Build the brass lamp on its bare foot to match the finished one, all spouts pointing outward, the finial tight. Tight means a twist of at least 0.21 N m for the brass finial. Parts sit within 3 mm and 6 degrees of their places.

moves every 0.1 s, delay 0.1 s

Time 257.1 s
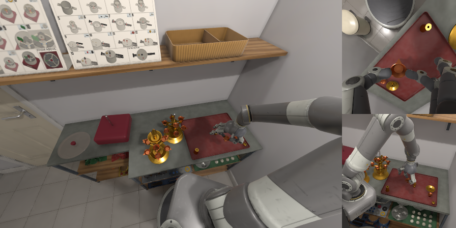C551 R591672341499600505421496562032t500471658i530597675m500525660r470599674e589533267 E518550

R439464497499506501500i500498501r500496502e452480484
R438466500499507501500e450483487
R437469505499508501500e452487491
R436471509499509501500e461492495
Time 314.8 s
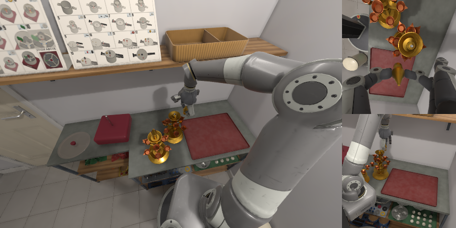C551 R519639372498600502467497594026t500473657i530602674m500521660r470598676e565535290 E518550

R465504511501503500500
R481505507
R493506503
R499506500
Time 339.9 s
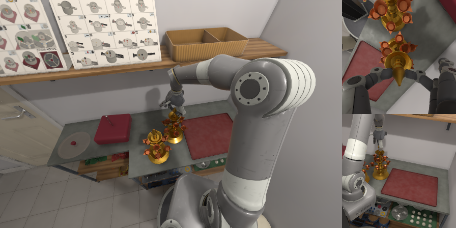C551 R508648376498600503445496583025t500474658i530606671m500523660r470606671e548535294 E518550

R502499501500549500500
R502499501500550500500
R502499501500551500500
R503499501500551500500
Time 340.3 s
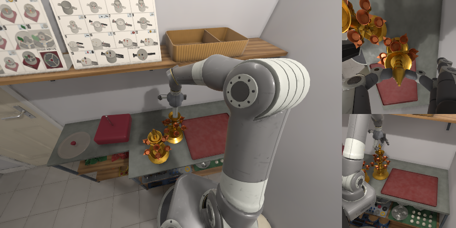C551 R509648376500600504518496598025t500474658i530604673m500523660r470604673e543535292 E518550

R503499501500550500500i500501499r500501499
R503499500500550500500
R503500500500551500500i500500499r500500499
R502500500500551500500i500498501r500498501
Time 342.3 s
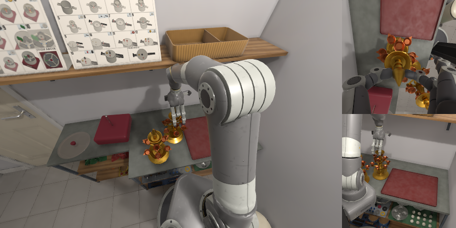C551 R509648375501600497535497406027t500473658i530598675m500523660r470598675e532536291 E518550

R501500500500457500500t500498500m500502500
R501500499500449500500
R500500499500447500500
R500500500500448500500
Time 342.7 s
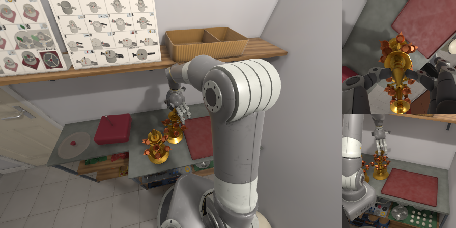C551 R509648375503600498587497450031t500470658i530598675m500525661r470598675e535535292 E518550

R501499501500449500500t500500499
R501499501500449500500
R500500500500449500500
R500500500500449500500
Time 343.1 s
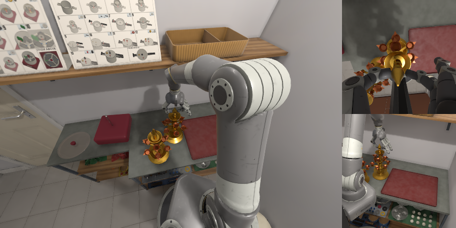C551 R509648376503600501596496527032t500470658i530598675m500525661r470598675e538535292 E518550

R500500500500449501500
R500500500500449501500
R500500500500450500500
R500499500500451500500
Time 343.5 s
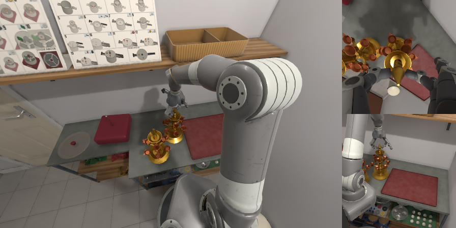C551 R509648376501600503549497587032t500470658i530598675m500525661r470598675e543534292 E518550

R500500501500451500500t500501500
R500500500500451500500i500508496m500501499r500508496
R499500500500451500500i500512493r500512493
R499500500500451500500t500501500e514503506
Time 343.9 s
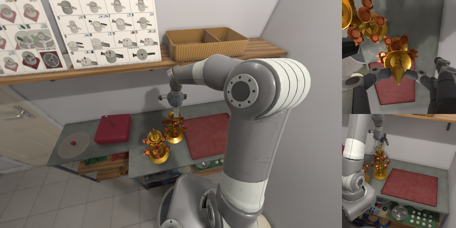C551 R509648376499600504475496597032t500470658i530603673m500525660r470603673e547535293 E518550

R500500500500451500500i500508495m500501500r500508495
R501500500500451500500
R499500499500451500500
R499500499500452500500i500505495r500505495
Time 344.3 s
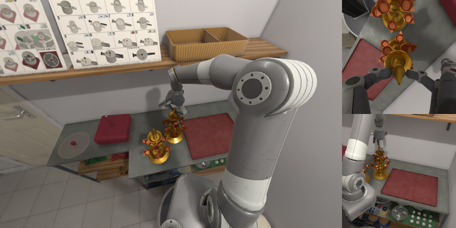C551 R508648376497600502415496553032t500471658i530613667m500526660r470613667e552536296 E518550

R500500499500452500500i500506495r500506495
R501500500500450500500i500508494r500508494
R500500500500449500500i500507495r500507495
R500500499500449500500i500505496r500505496
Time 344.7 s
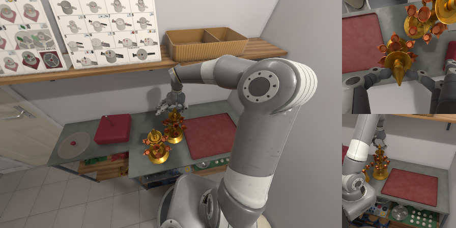C551 R508648375496600499402496479032t500471658i530620661m500526660r470620661e557538299 E518550

R501500499500449500500
R501500500500453500500i500502498r500502498
R500500500500461500500
R500500500500473500500
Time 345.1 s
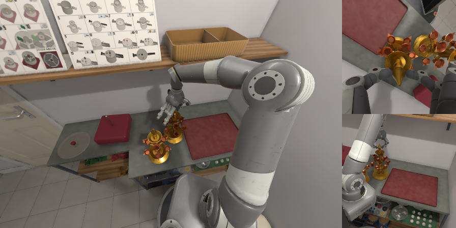C551 R509648375497600497442496419032t500471658i530623659m500526660r470623659e561541302 E518550

R500500499500488500500i500503497r500503497
hold
hold
R500500500500502500500t500503500i500503498m500497500r500503498
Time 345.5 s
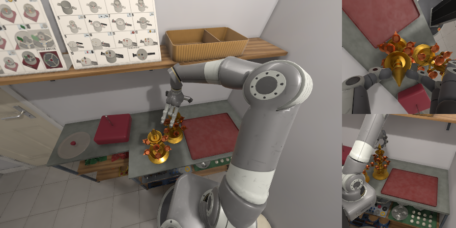C551 R509648375498600497457496410032t500471658i530622659m500526660r470622659e562541302 E518550

R500500500500504500500t500505500m500495500
R500500500500509500500
R500500500500514500500t500500499i500501499m500498499r500501499
R500500500500524500500t500503498i500496504m500494497r500496504
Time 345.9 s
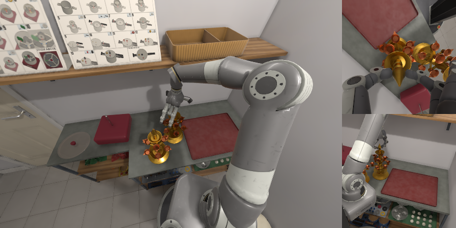C551 R509648375498600497448496415028t500473658i530624657m500524660r470624657e561541302 E518550

R500500500500534500500t500506497i500493506m500489495r500493506
R499499500500543500500t500507497i500493506m500488494r500493506
R499499501500548500500t500508497i500492506m500488495r500492506
R500499501500550500500i500492506m500488495r500492506
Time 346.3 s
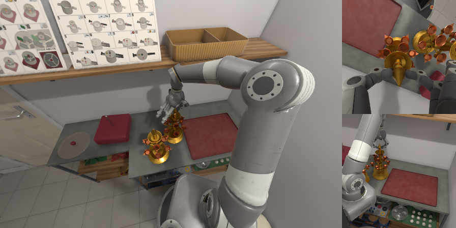C551 R508648375496600498410496456026t500474657i530618663m500523659r470618663e557539299 E518550

R500499501500551500500i500492506r500492506
R500499502500551500500i500492505r500492505
R500499502500550500500i500492505r500492505
R501499502500550500500
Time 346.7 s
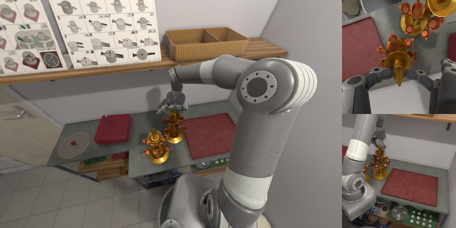C551 R508648375496600501405496532026t500474658i530608670m500523660r470608670e552536296 E518550

R501499502500549500500i500493504r500493504
R501499502500548500500
R502499502500548500500
R502499502500548500500i500497501r500497501
